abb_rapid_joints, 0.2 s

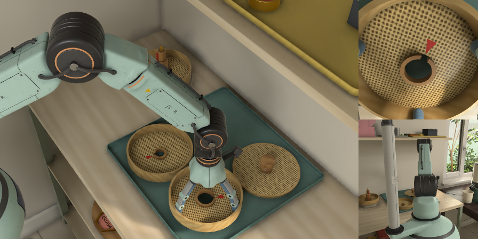R joints 32 49 85 4 42 89, 481 -304 64, 0 0 -100, -55 -84 0, 142, tips 0 -83 146, 71 41 146, -71 41 146. Torso joints 309. Base. Camera -1 -855 1122, 40 55 -73, 81 -59 0
MoveAbsJ [31.5,48.9,85.1,4.1,41.6,88.6], vmax, fine, tool0;
g_MoveTo 142.1;
Set_thumb [0.0,-82.9,145.9];
Set_index [71.0,41.2,146.2];
Set_middle [-71.4,41.3,146.2];
Set_torso [308.9];
Set_base [0.0,0.0,0.0];

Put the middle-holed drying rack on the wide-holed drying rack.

MoveAbsJ [31.5,48.6,85.1,4.1,42.1,88.6], vmax, fine, tool0;
Set_thumb [0.0,-86.7,143.9];
Set_index [76.1,43.5,143.3];
Set_middle [-77.4,44.3,143.2];
Set_base [-0.2,0.0,0.0];
